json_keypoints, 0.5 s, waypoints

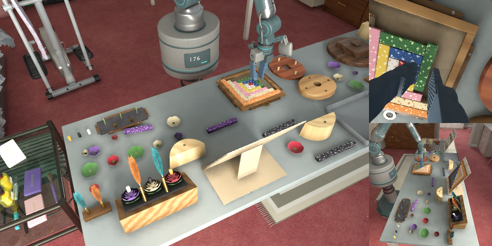R 455 199 48, 1 1 -100, -16 99 0, 23. Base. Camera 1384 -395 860, -67 15 -73, 27 96 -5
{"arm": {"points": [453.9, 198.5, 168.1, 458.3, 177.9, 48.0, 451.4, 220.3, 48.2]}, "base": [0.0, 0.0, 0.000]}

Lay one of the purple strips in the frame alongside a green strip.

{"arm": {"points": [484.8, 17.0, 190.6, 498.7, -2.2, 70.7, 474.0, 37.2, 70.6]}}
